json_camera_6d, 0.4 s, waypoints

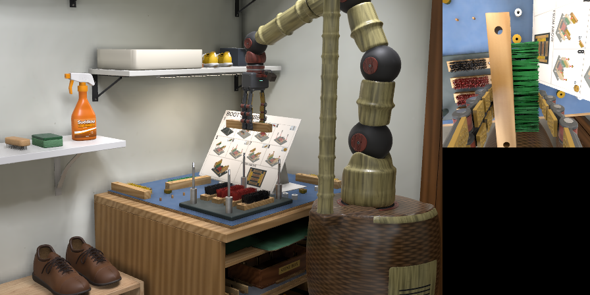R 119 -87 2116, 0 99 17, 72 -11 68, 62. Base. Camera 541, 1 -99 -17
{"arm": {"position": [0.119, -0.087, 2.116], "rotation": [-0.691, -0.120, 0.712, 0.722, -0.115, 0.682], "gripper": 0.062}, "base": [0.000, 0.000, 0.000]}

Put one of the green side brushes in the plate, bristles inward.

{"arm": {"position": [0.042, -0.012, 1.988], "rotation": [-0.713, -0.120, 0.691, 0.701, -0.123, 0.702], "gripper": 0.053}, "base": [0.000, 0.000, 0.000]}
